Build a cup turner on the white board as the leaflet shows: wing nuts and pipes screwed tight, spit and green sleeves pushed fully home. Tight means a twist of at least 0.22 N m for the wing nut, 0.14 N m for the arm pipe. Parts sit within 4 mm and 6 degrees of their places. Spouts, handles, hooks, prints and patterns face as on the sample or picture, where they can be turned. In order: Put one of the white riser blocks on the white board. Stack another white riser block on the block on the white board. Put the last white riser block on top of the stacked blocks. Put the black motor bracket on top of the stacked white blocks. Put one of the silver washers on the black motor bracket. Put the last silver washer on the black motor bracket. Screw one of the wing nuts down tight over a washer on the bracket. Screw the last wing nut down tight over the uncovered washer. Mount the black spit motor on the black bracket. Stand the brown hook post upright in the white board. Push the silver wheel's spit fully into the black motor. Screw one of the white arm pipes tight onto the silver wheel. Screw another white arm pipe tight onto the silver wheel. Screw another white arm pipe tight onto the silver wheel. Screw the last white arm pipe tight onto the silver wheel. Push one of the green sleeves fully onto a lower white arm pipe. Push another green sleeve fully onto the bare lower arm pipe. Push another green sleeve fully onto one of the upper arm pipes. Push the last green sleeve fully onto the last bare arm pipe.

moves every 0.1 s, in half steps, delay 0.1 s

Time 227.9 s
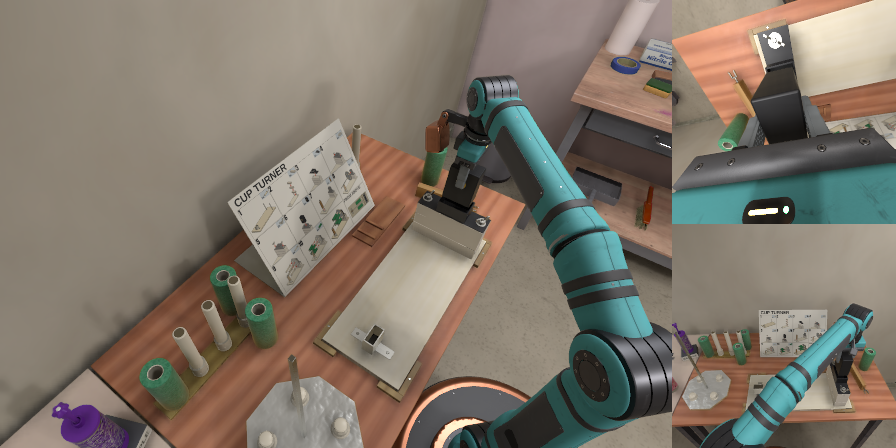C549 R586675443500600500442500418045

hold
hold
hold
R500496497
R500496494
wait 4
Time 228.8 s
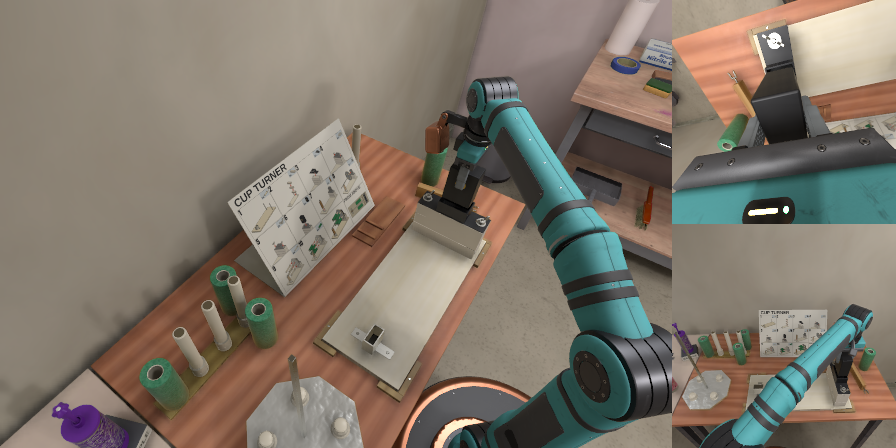C549 R586676443500600500442500418045

R500498497
R502502496
R502508496
R503512495
R503514497501500502500
R503514497
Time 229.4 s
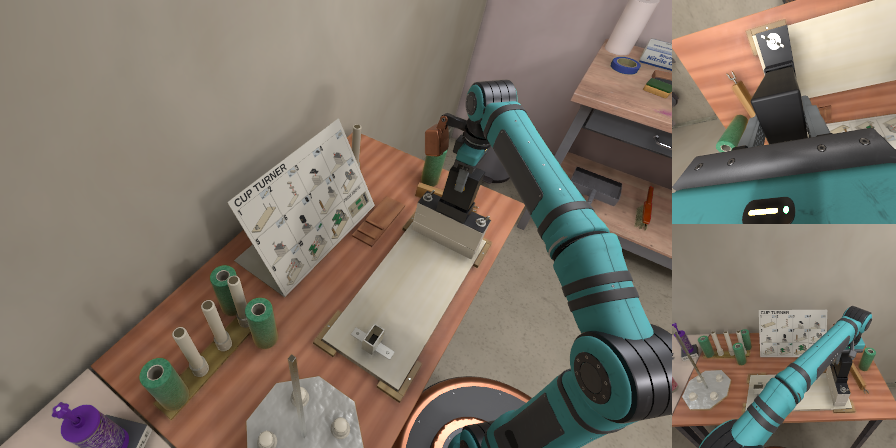C549 R586678443500600500442500418045

R503510497
R502506496
hold
hold
hold
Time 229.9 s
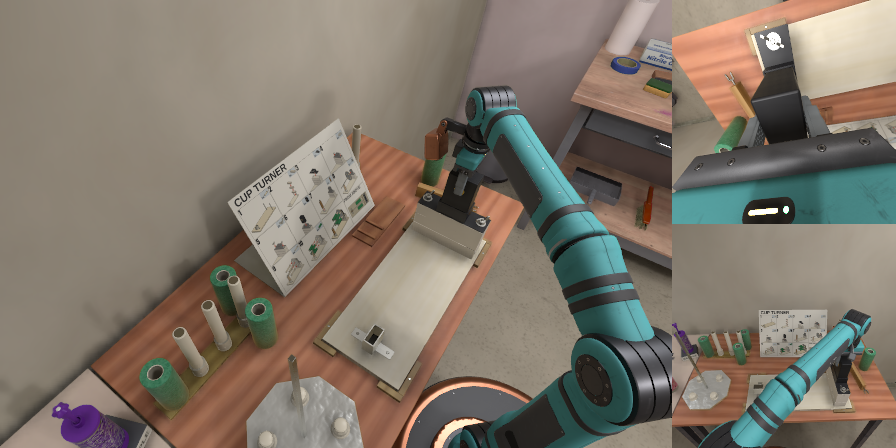C549 R586680443500600500442500418045

hold
R502500499
R502506499
R502516499
R502524496
R502528496
R502526496
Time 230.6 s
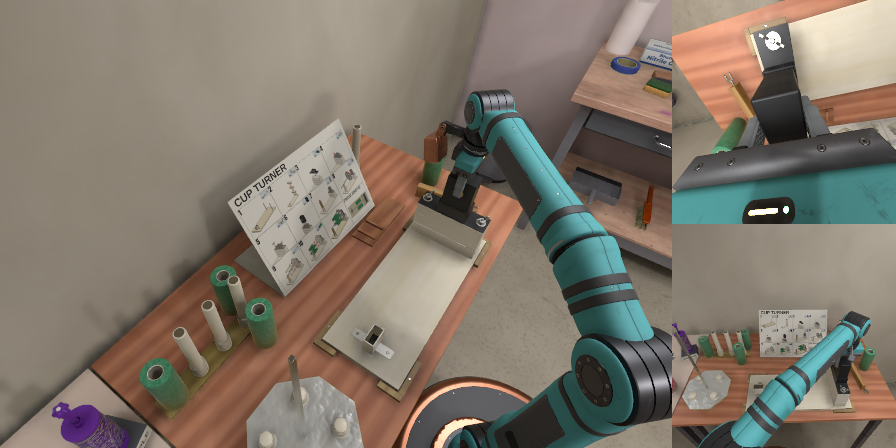C549 R586683443500600500442500418045

R500518497
R502510499
hold
hold
hold
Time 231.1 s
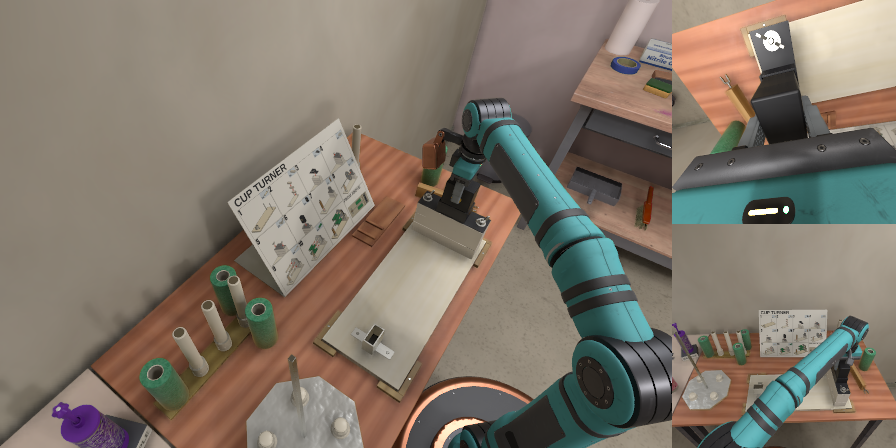C549 R586688443500600500442500418045

R502500496500500500512
hold
hold
hold
hold
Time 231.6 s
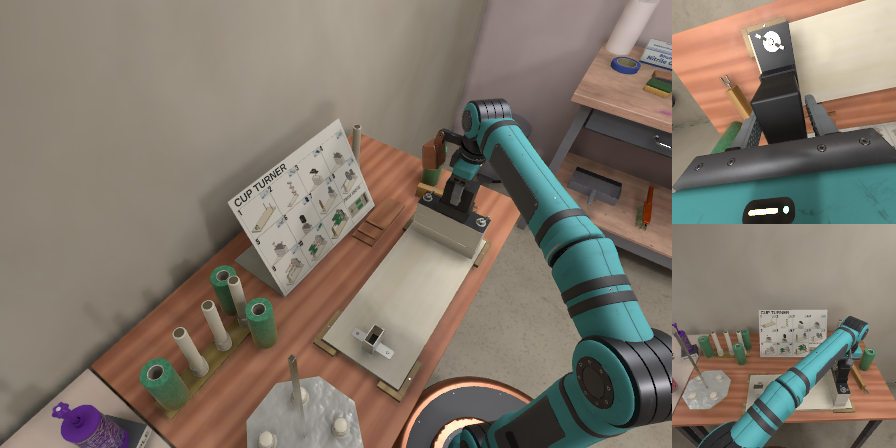C549 R586688443500600500442500418057

hold
R502488499
R502474499
R502452499
R502430499
R504412507503498503500
R510402520502498506500
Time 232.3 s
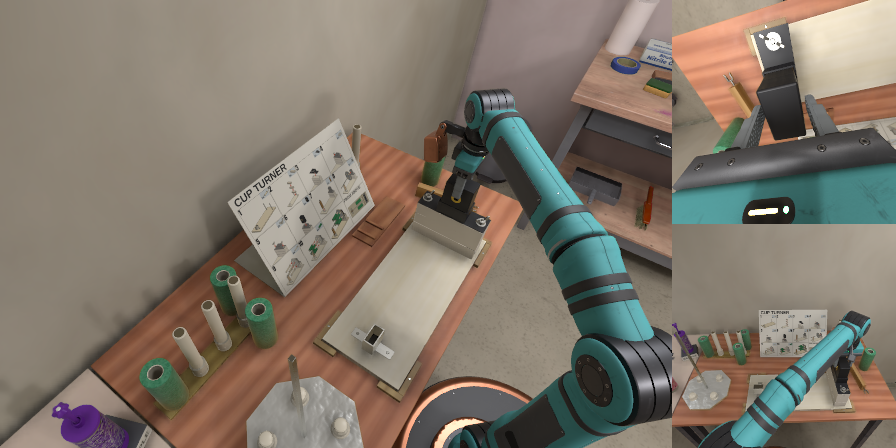C549 R586681443500600500442500418057

R520406549505496512500
R529418578509496516500
R539446604513494523500
R543476619515492526480
R542518612517492528500
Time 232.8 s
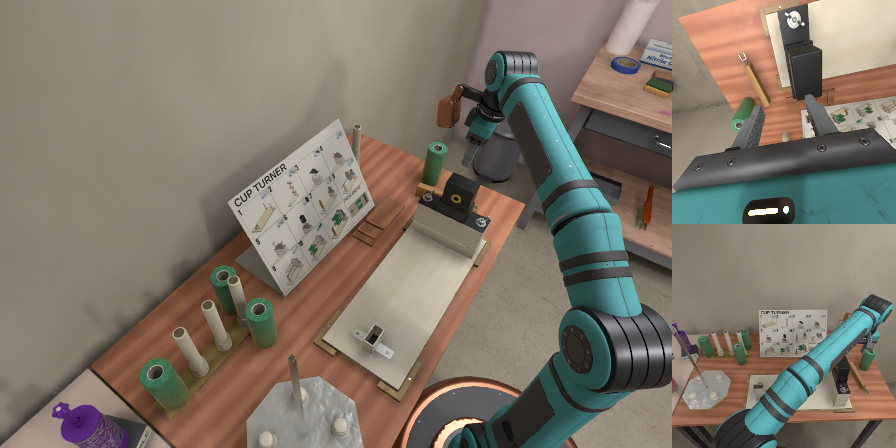C549 R590665456490599505445498417057

R535558597517492528500
R524600570518494527500
R514628549519494528500
R509646535519494528500
R507654529519494528500
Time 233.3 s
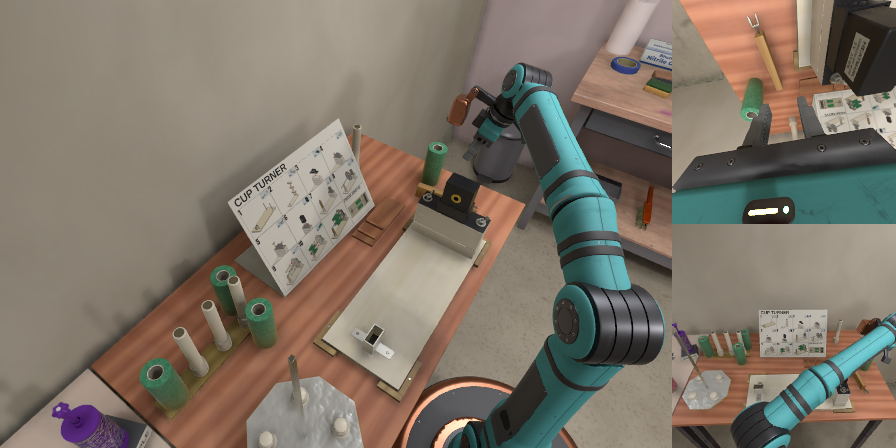C549 R596680473470594515449498414037

R507652526518494527500
R504644523517494525500
R506626519514494522500
R505604514513496518500
R504572510509498513500
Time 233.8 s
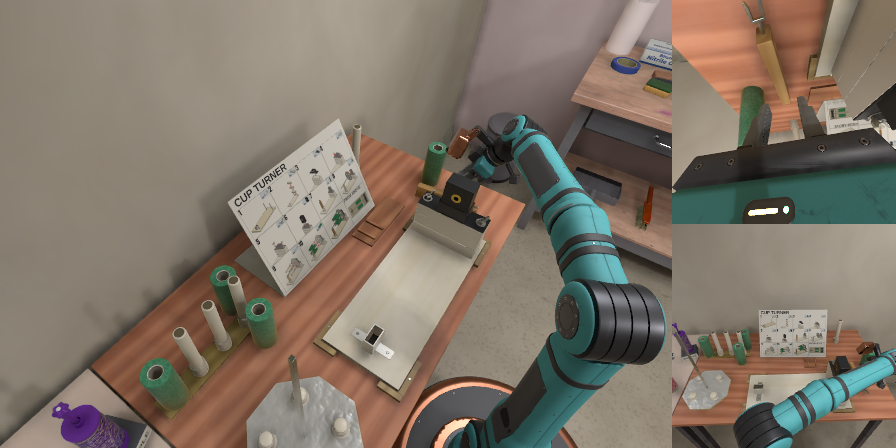C549 R596709478453585523454499411037

R502546506507498508500
hold
hold
R502500499501500502500
hold
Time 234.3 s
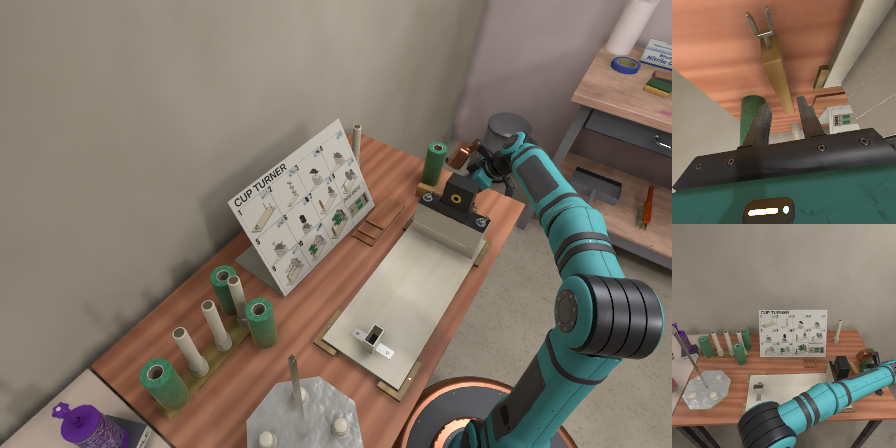C549 R597717479449582526455500411037

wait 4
R503498497500502500500
hold
hold
hold
R499506498
R499520498
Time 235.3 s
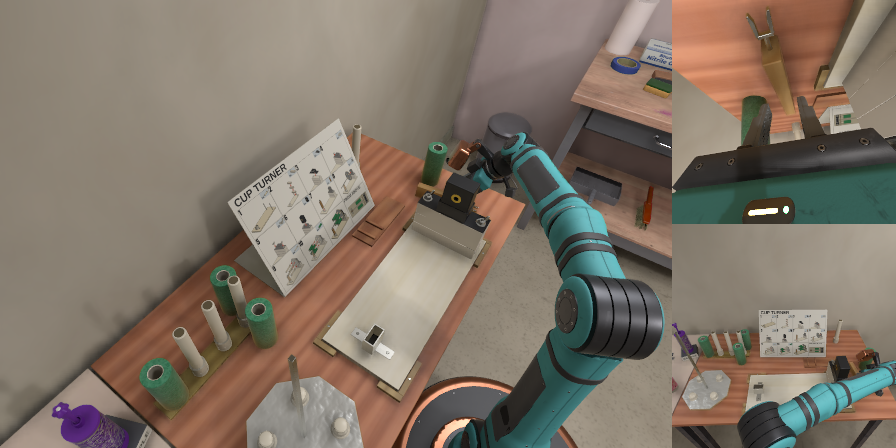C549 R597717480449582526454500411037

R497544500500498500500
R499562498
R499570498
R500568497
R500550497
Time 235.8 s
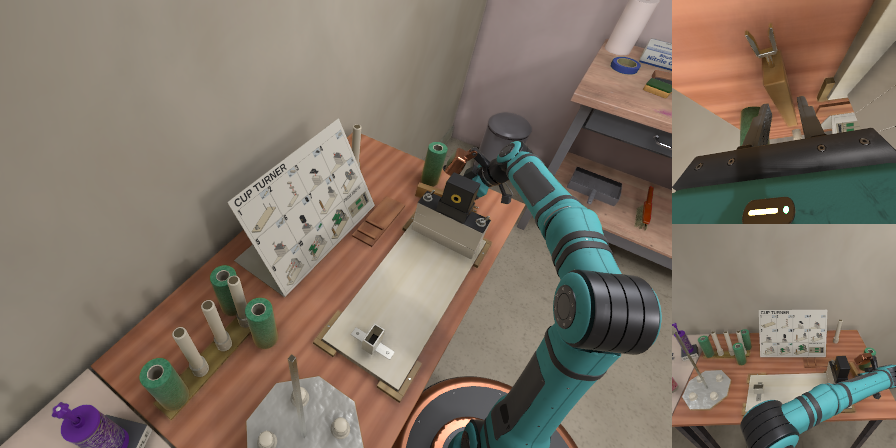C549 R597726480449582526455500411037

R502532499
R502514499
hold
hold
R500498497500500500463
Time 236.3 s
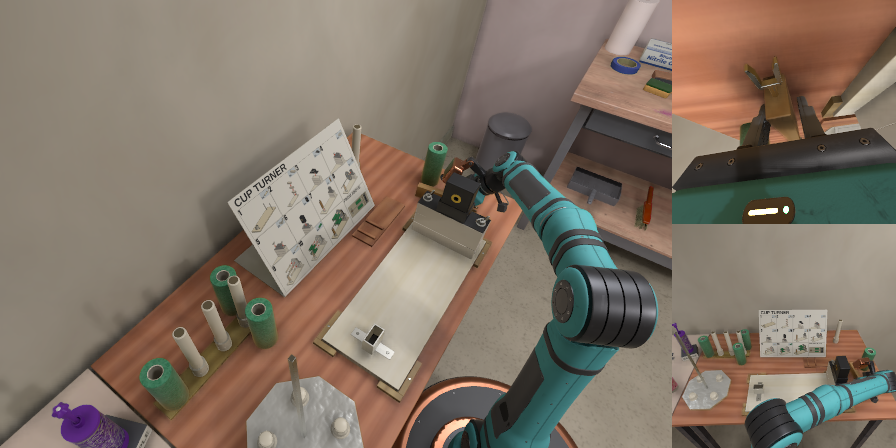C549 R596733480449582526455500411037

hold
hold
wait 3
R502490499
R502482499
R502466499
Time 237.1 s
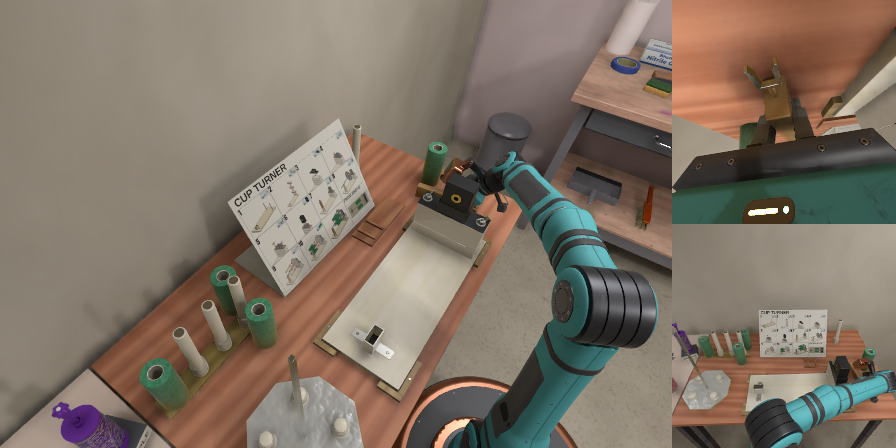C549 R596734480449582526455500411022

R502454496
R502444496
R500442497
R502450499
R502462499
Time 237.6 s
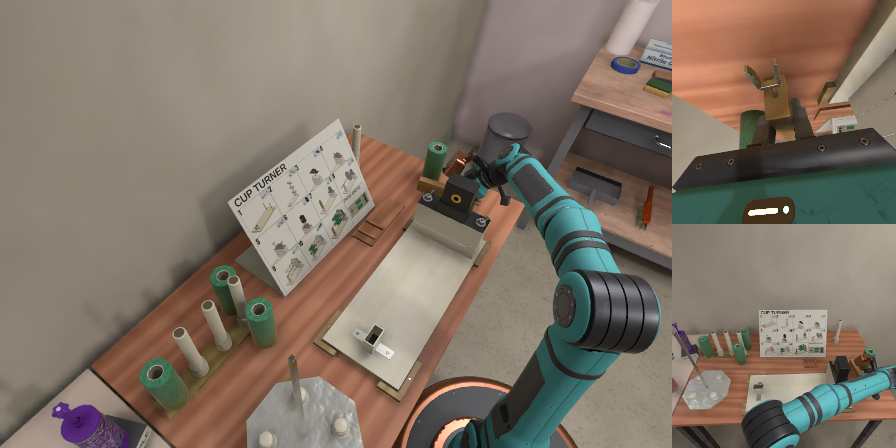C549 R596726480449582526455500411022

hold
R502488499
hold
hold
hold
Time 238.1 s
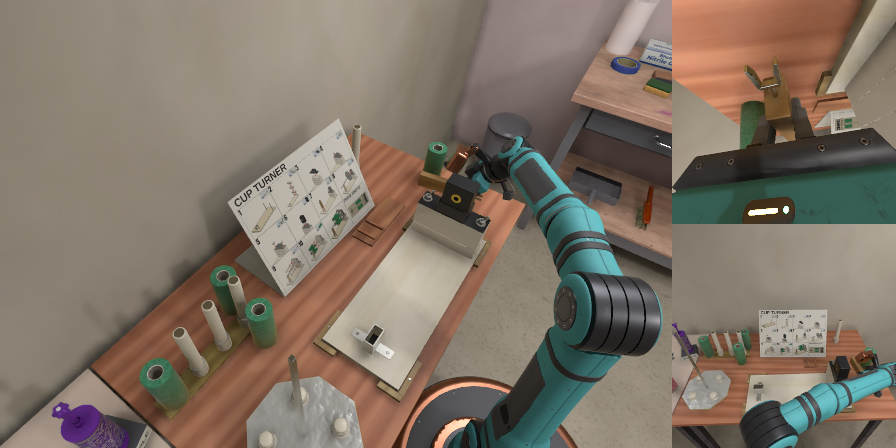C549 R596721480449582526455500411022

R498482494498500501500
R492464491497502503500
R482432486494504502500
R474402480491506502500
R466378477490506504500
R462362472488508505500
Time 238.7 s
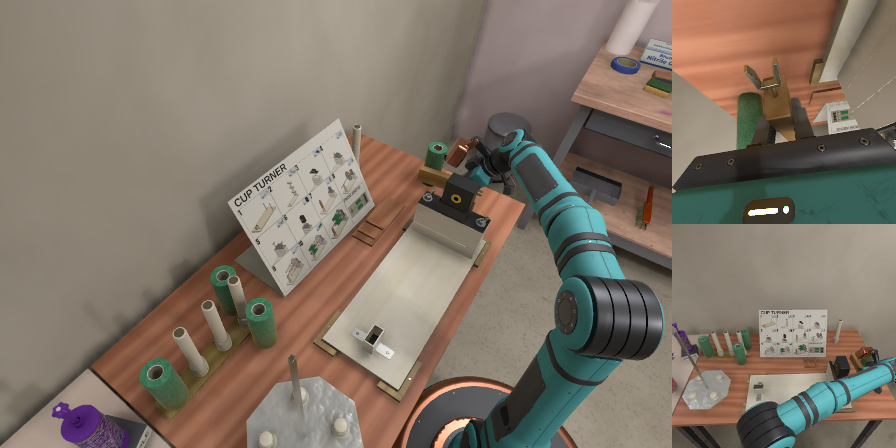C549 R594713478449582524453497412022

R459356472486508505500
R458354470486508505500
R457358466484510506500
R455364457481512506500
R444378440477514507500
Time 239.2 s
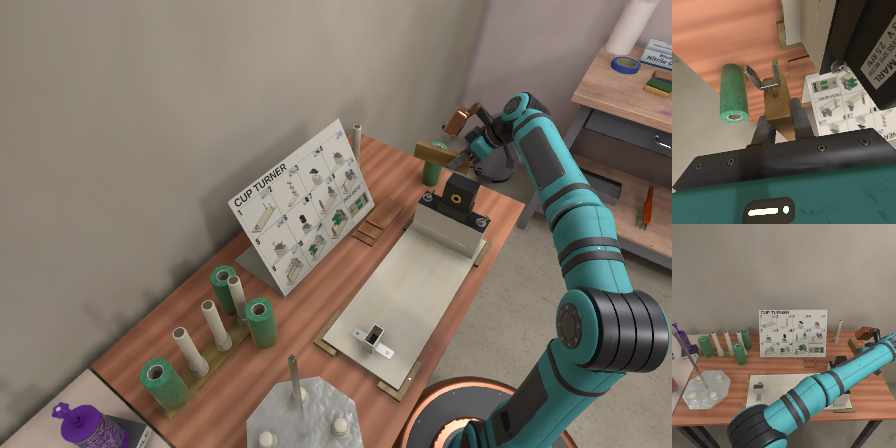C549 R586686473448583519448487415022

R435392424471516507500
R430412405464520508500
R429430392458524507500
R434458377453528507500
R442484367446532505500
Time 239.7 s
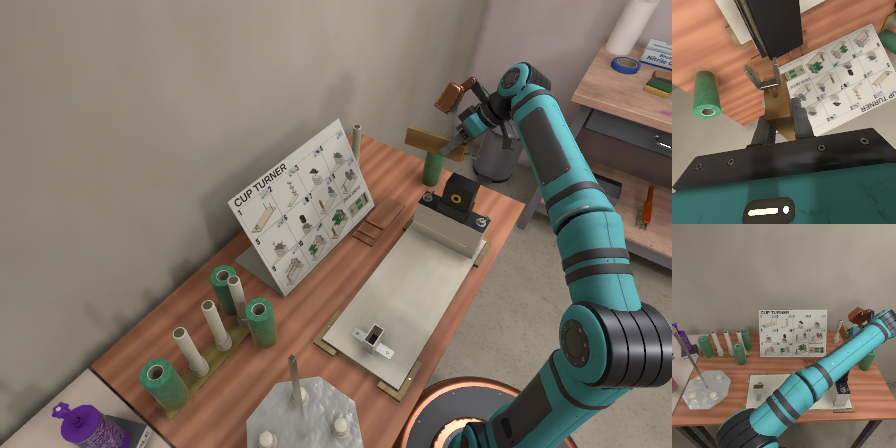C549 R573665459446584509439469427022

R450508355439534503500
R456524353435536502500
R457530348434538497500
R459532347434538494500
R460532346433536490500
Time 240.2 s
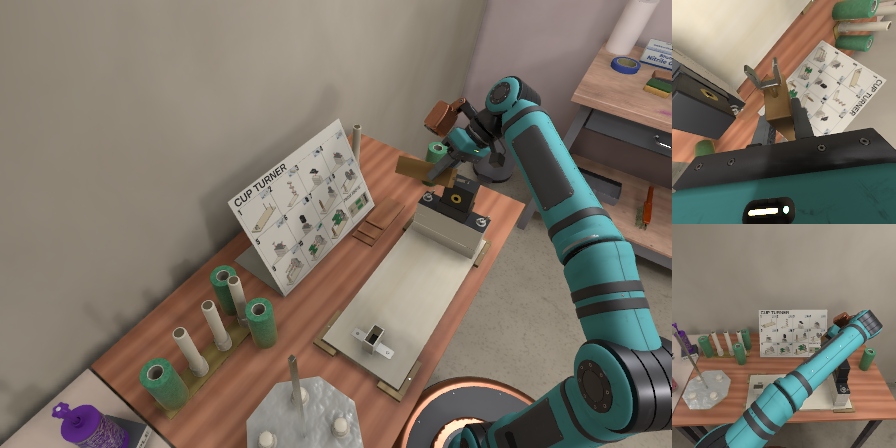C549 R562666431444582488426444461022

R460534346433536487500
R462534347433536484500
R462536347432534480500
R462536347432534477500
R460536349431532473500
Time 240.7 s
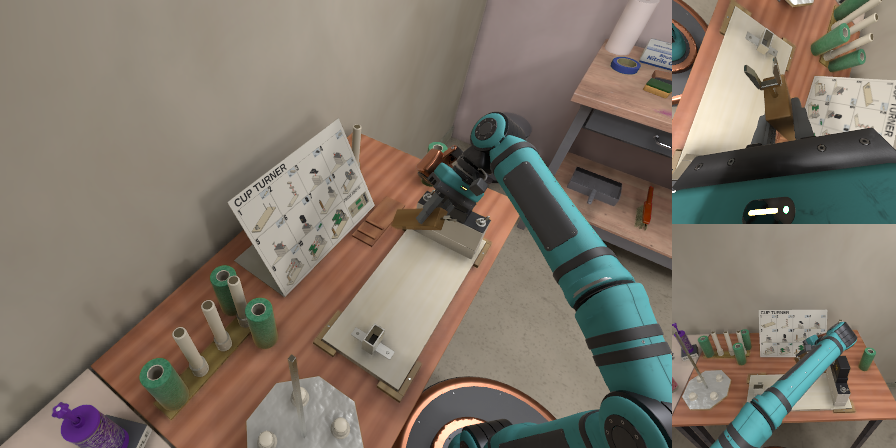C549 R555672404445577468418443504022

R460536349431532470500
R460538351431530467500
R462538357434528465500
R466540370440524465500
R474540398452520473500
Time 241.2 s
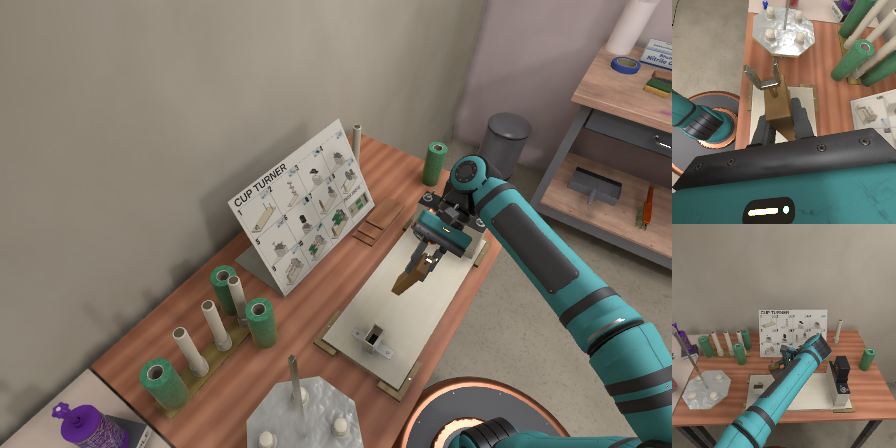C549 R545680372450565443415475547022

R482542425466514479500
R490536458
R496528480490504495500
R500516494
hold
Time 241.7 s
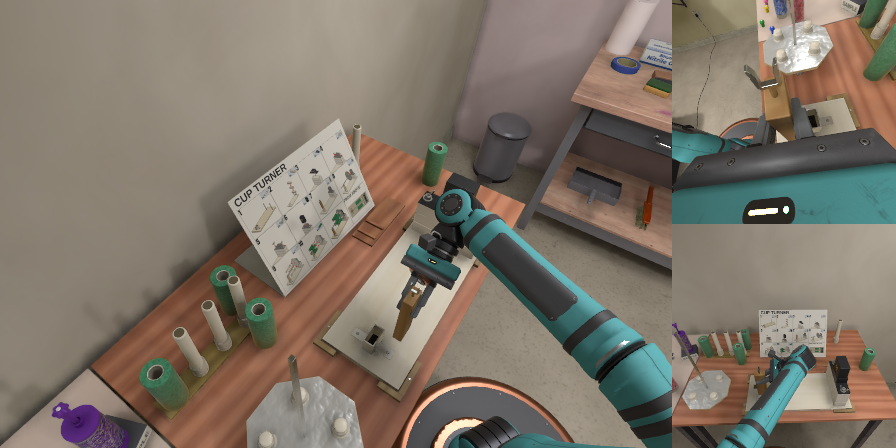C549 R541688357453558433418499557022

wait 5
R503498500
hold
hold
R494498500
R483500502
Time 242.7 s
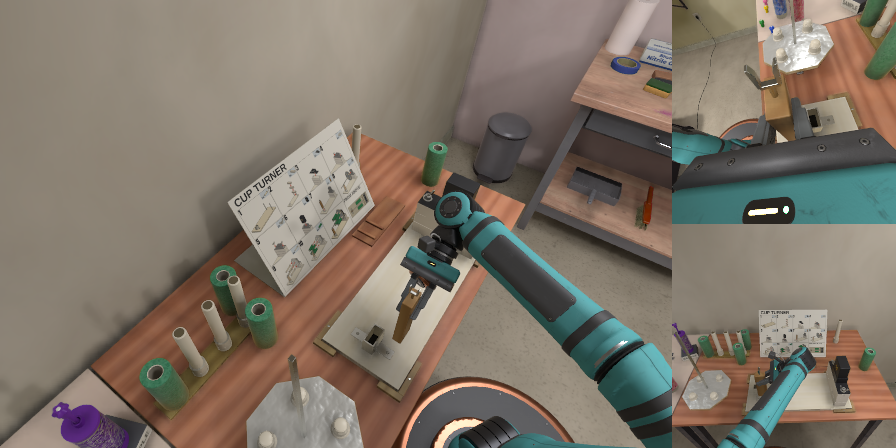C549 R541689357452557433418500558022

R466500503502500499500
R453502504
R443502505502500499500
R440502505502500499500
R449502505
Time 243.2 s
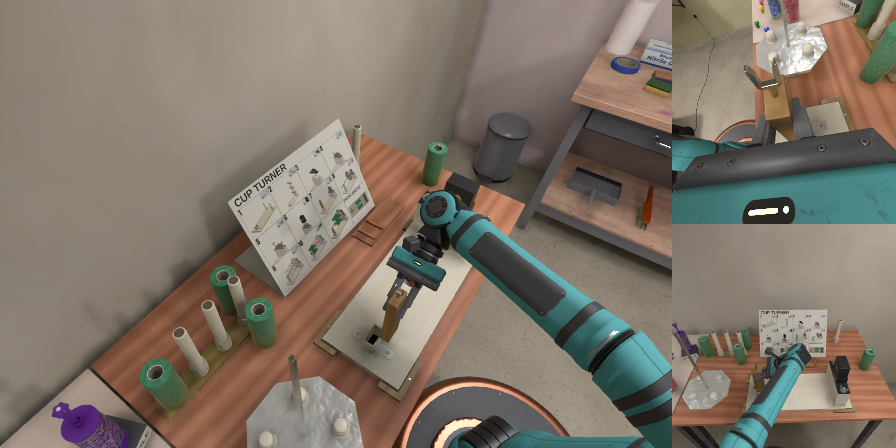C549 R533690358453558433418500557022

R461506505
R477510501
R490512501
R497514500
R500514500
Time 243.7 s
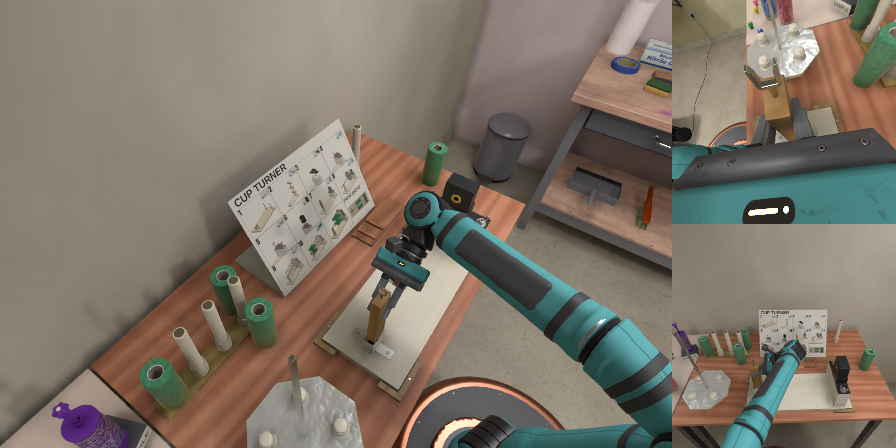C549 R527692359453558434418500557022

R502512499
R502510499
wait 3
R502502499
R502496499
R504486499
R511476498
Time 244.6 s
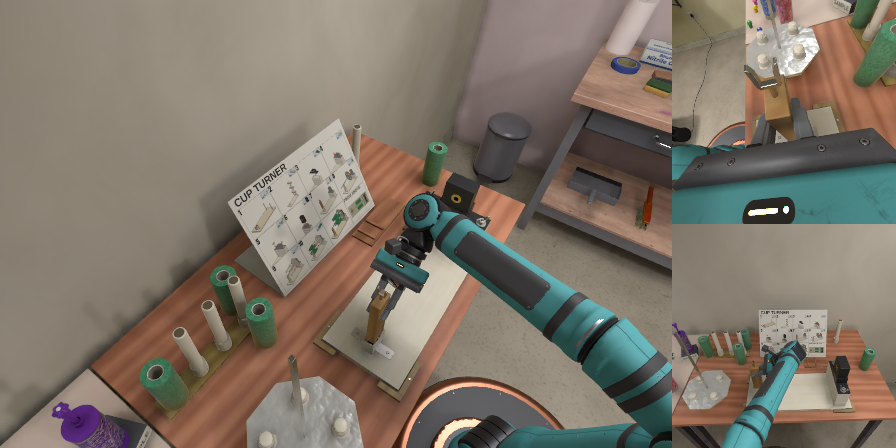C549 R527693359453558434418500558022

R527474497
R546480494
R561488491
R570492492
R563496493
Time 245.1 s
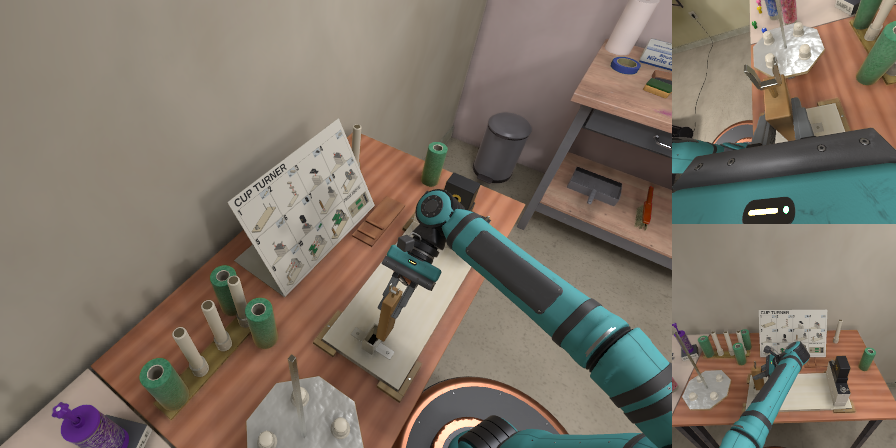C549 R534690358453558434418500558022

R551496495
R533498495
R519498497
hold
hold
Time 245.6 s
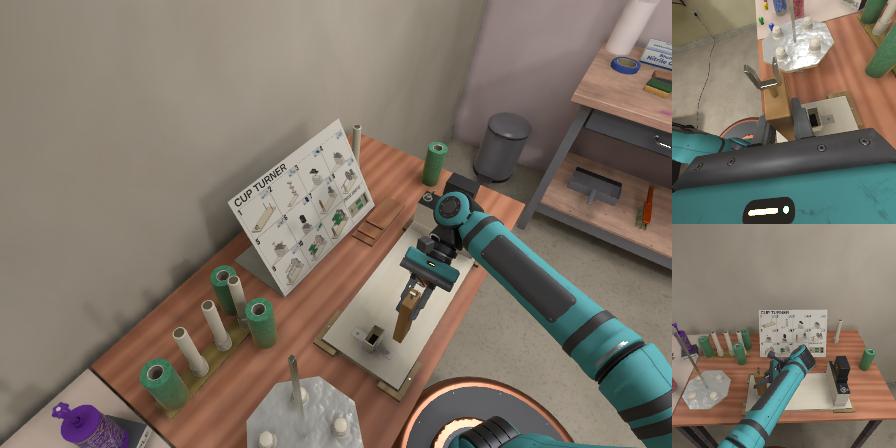C549 R541690357453558434418500558022

hold
R493498501
R483498502
R467500505
R453500507
R443500508
R439500506
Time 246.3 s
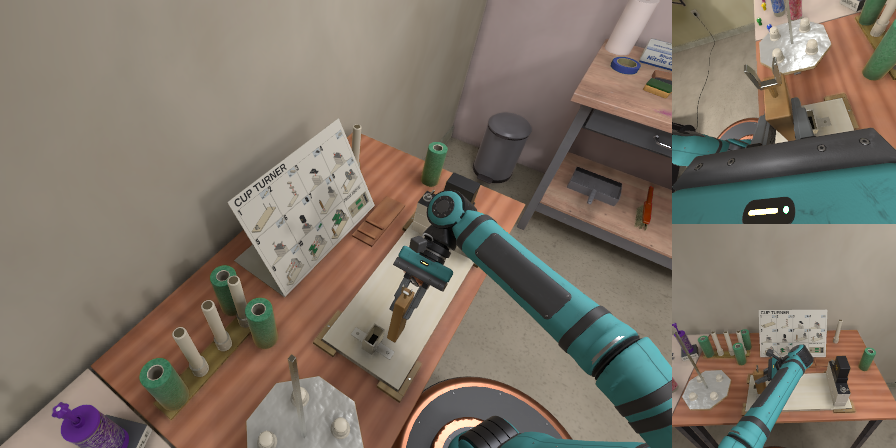C549 R537690358454559434418500557022

R447502504502500499500
R460506503
R477510501
R490512501
R497514500
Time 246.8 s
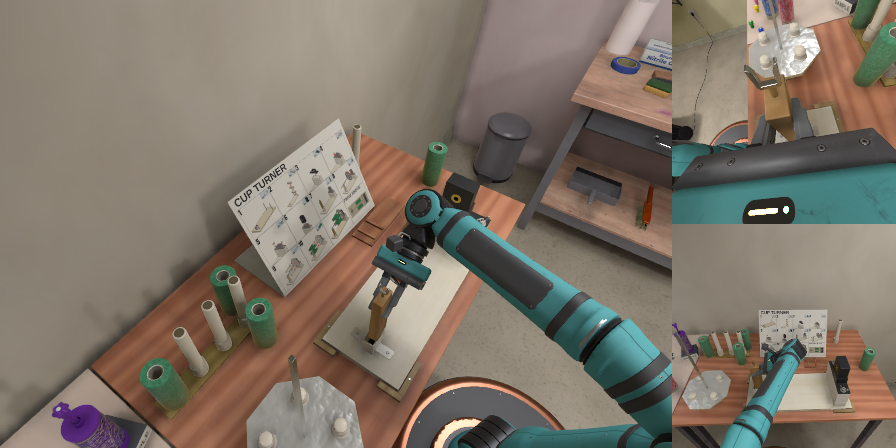C549 R527691359454559434418501557022

R500516500
R502514499
R502510499
hold
hold
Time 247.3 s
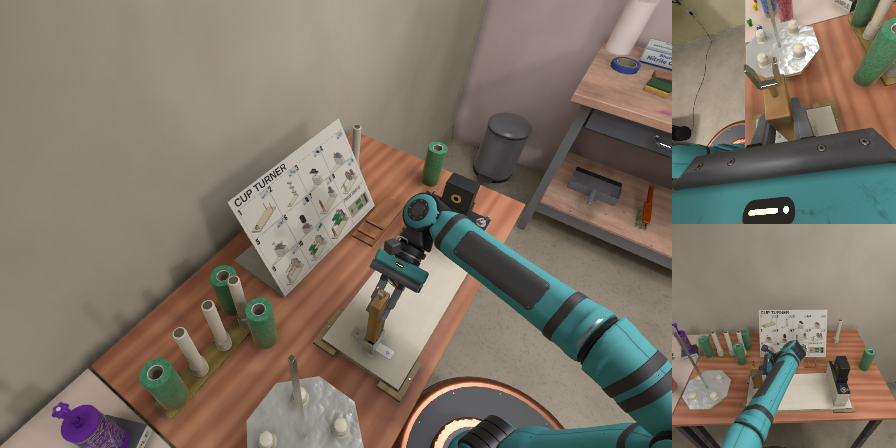C549 R527693359454559434418500557022

R502502499
R502496499
R502490499
R502486499
R503486500
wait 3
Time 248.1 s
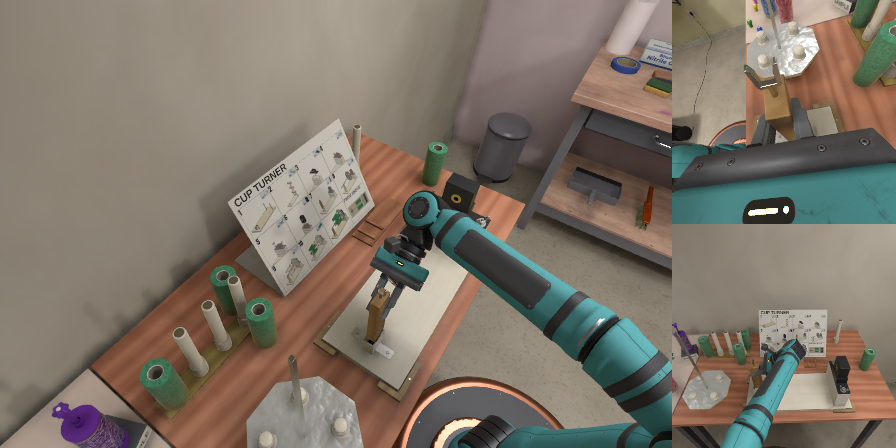C549 R526692359454559434418501557022

hold
R503498497
R505502496
R506504495
R507508496
R506510498
R504512499
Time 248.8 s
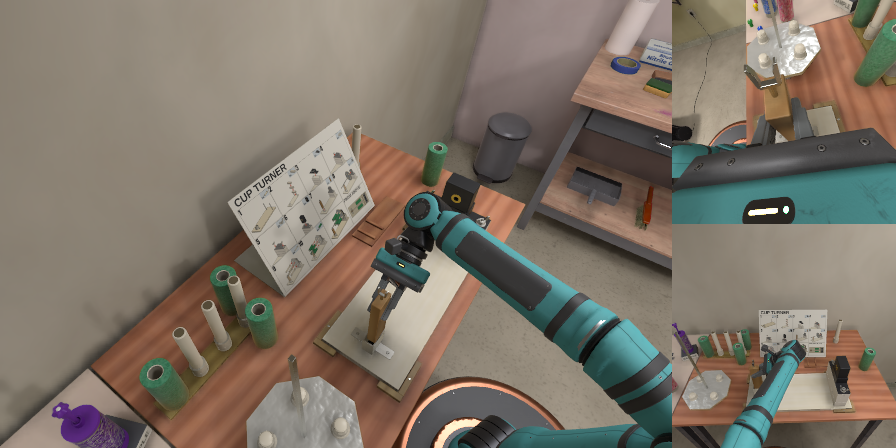C549 R527693358454559434418501557022

R502510499
hold
R500510497
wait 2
R499504496
R499498496
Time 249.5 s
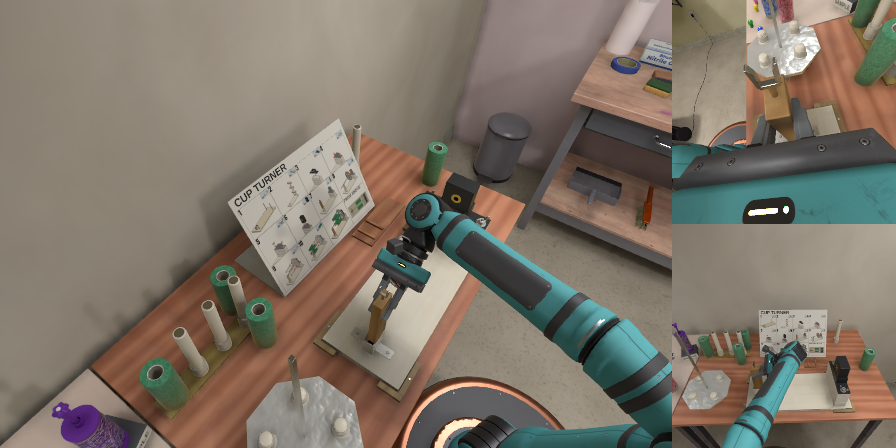C549 R528693359454558433418500557022

R499494496
R500488497
hold
hold
hold
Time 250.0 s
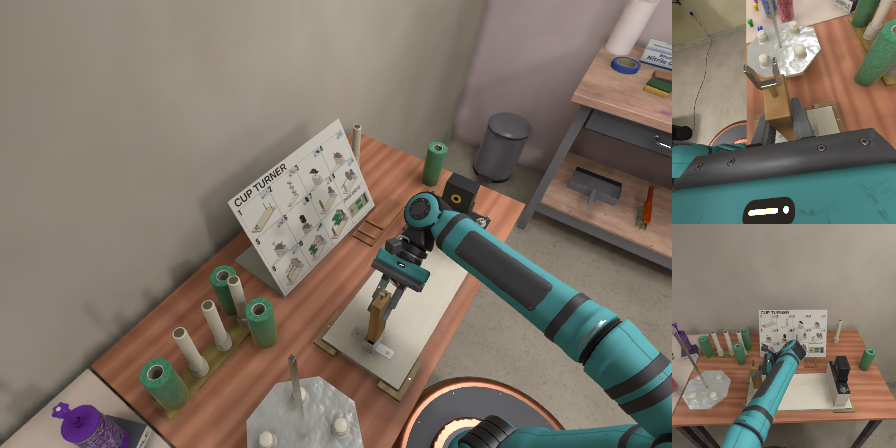C549 R527692358454559434418501557022

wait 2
R502498499
R499502498
R497504497
R499508498
R500510500
R502510499
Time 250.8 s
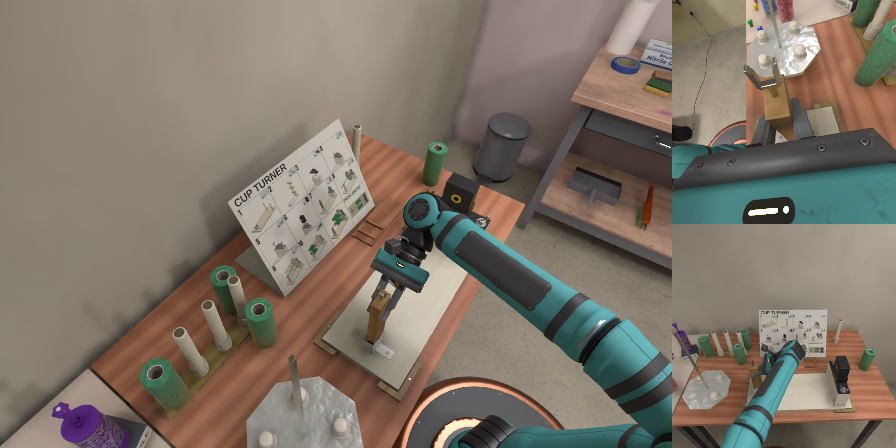C549 R527693358454559434418501557022

R502508499
R502506499502500499500
hold
R503500500
hold
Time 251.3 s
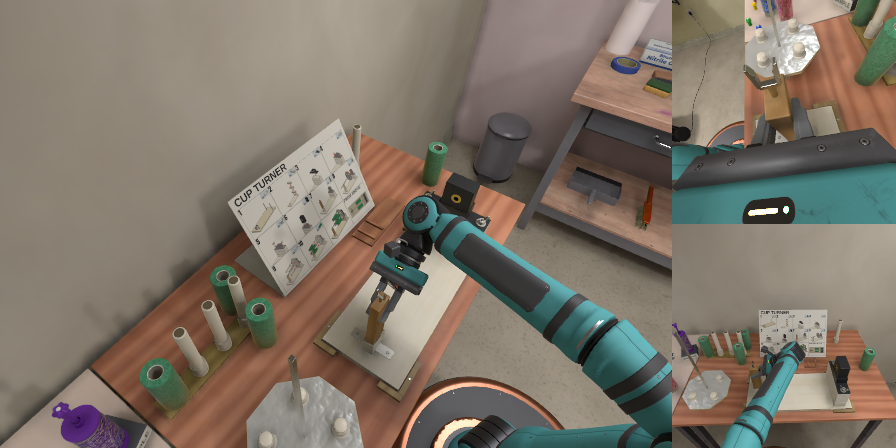C549 R526695358454559434418500557022

hold
R503504500
R503512500
R503526500
R503538500
R503544500
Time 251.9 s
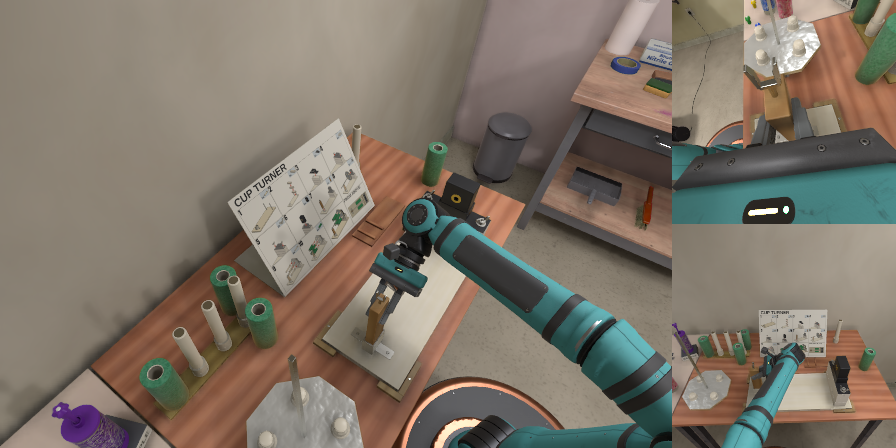C549 R526697358454559434418500557022

R503540500
R503530500
R503520500
hold
hold
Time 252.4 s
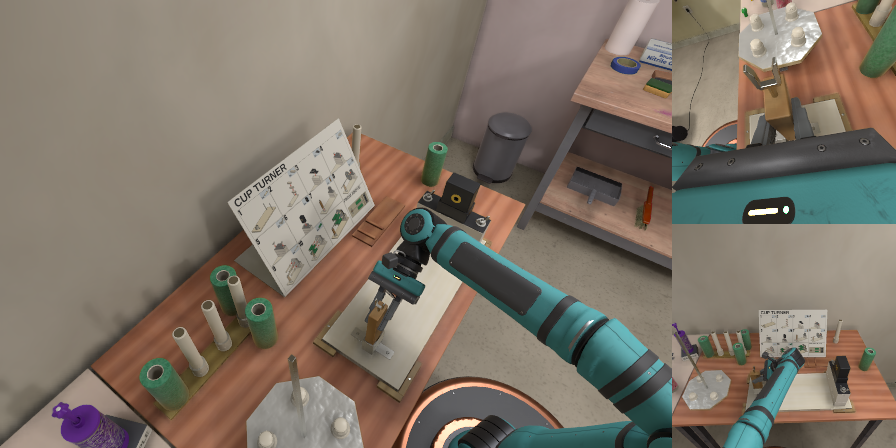C549 R526704358454559434418500558022

hold
hold
R503500500502500499512
hold
hold
hold
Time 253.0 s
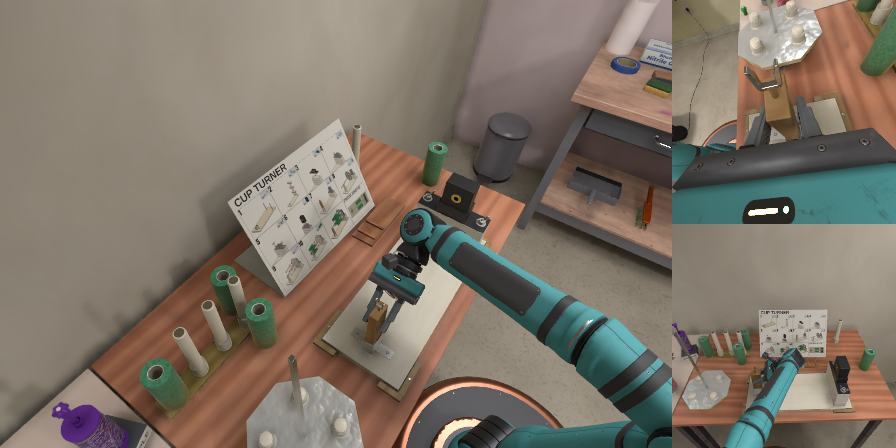C549 R527705358454559434418500557034

hold
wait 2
R508498506
R516496518
R528492534
R534482545
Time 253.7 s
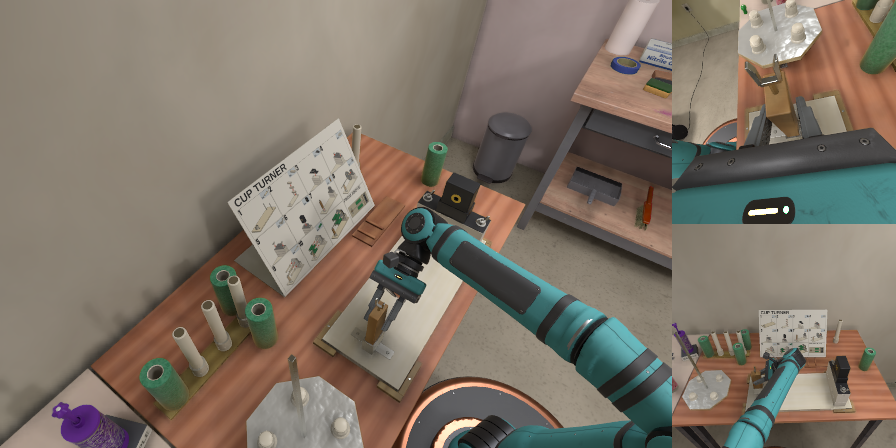C549 R527705359454560434418500558034

R530456540502500499500
R518426524
R502392499503500497500
R487364477506500498494
R478348463506500498500
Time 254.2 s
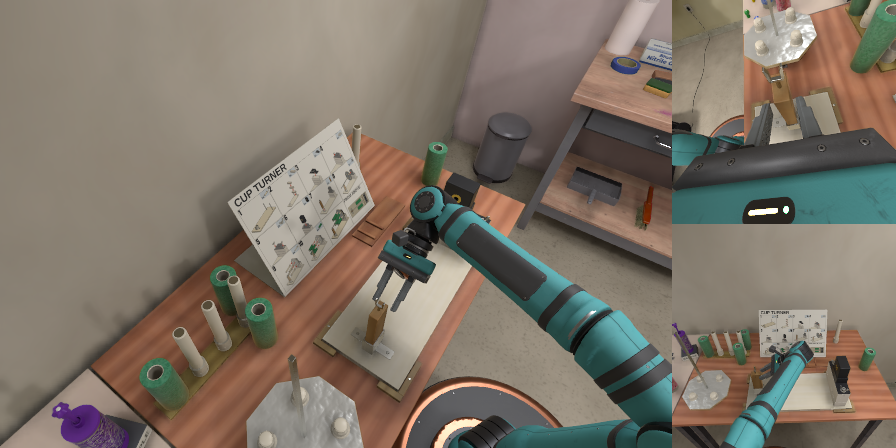C549 R532695366454561435418501558034

R476340457506498498500
R472342456503498497500
R468350451503500497500
R457374434503500497500
R444404416504500499500
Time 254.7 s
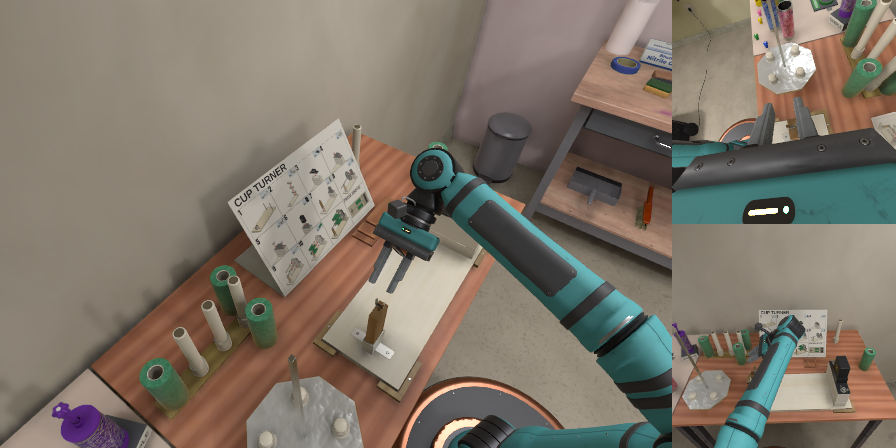C549 R526662357456565438418500557028

R432440395504500499500
R421470383504500499500
R420502379503500497500
R422532385503500497500
R434572404503500497500
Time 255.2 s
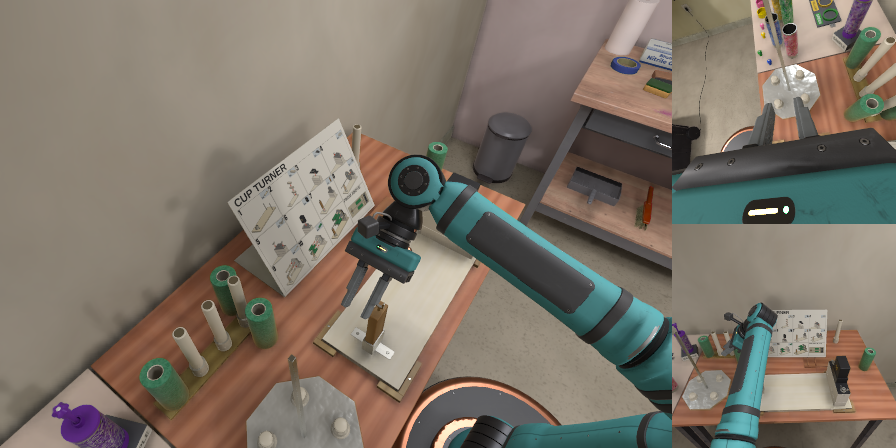C549 R513653339458568440418500557028

R448606423504500499500
R460634439504500499500
R468650448506500498500
R472656456
R474654459505500496500
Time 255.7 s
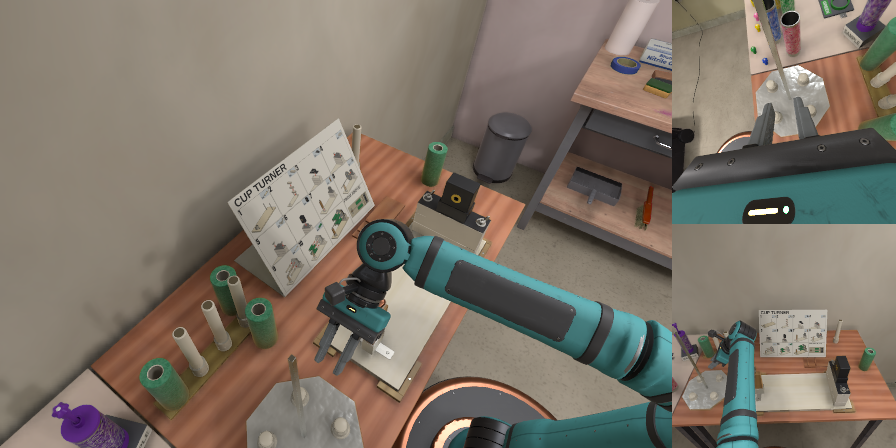C549 R502673323460570441418500557028

R478638463505502496500
R481616469
R489582478504500499500
R492554485
R498528491
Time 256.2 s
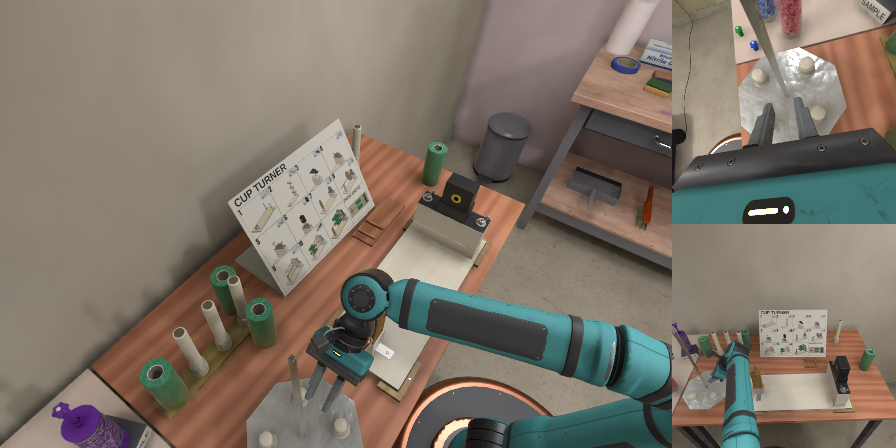C549 R497700316461573443418500557028

hold
hold
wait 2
R498502494500502500500
R491510487
R481524472
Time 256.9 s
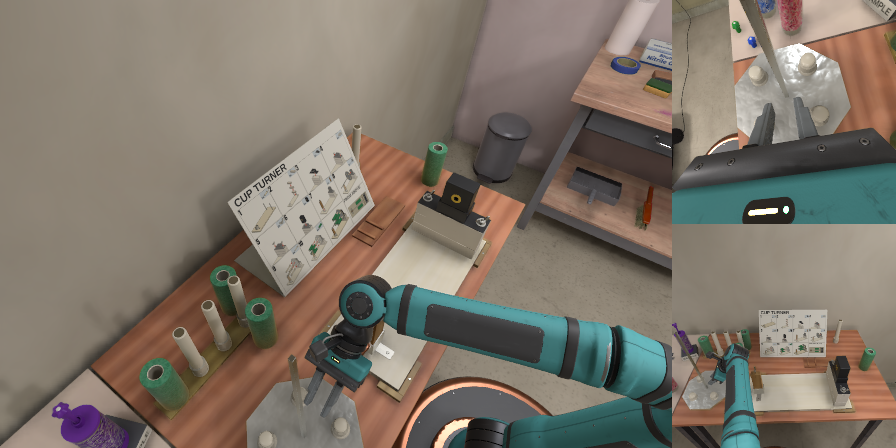C549 R496703315461573444418500557028

R471534459500502500500
R469538453
R472536456
R479526468
R487514479
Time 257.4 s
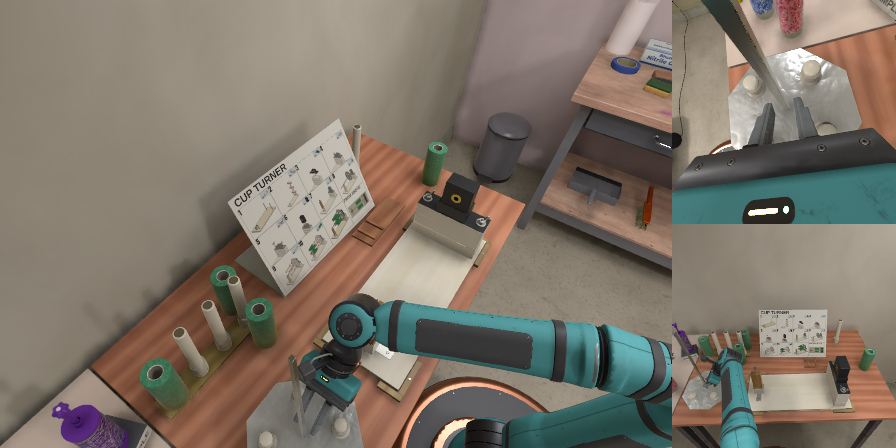C549 R491710308461573444418500558028

R494506490
hold
hold
hold
R503498500500500500472
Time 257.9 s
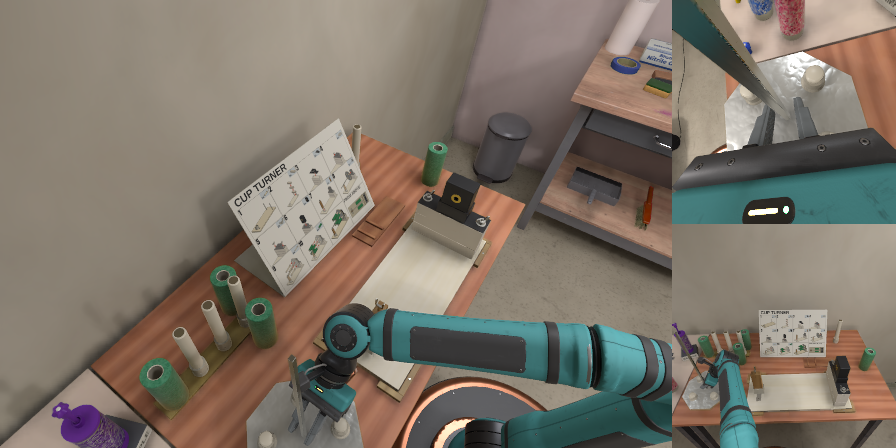C549 R489712305460573444419500558028

hold
hold
R502498499
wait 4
R502486499
R502472499
R503446500
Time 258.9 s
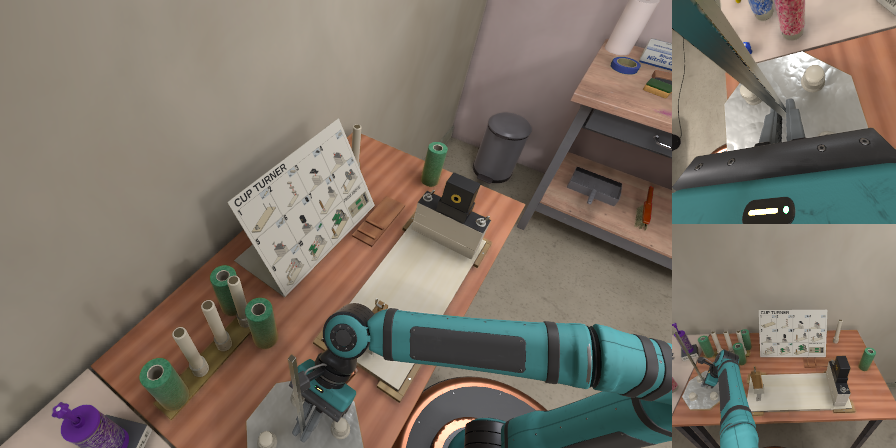C549 R489712305461573444419500558008

R503424500
R503410500
R503406500
R503418500
R503438500
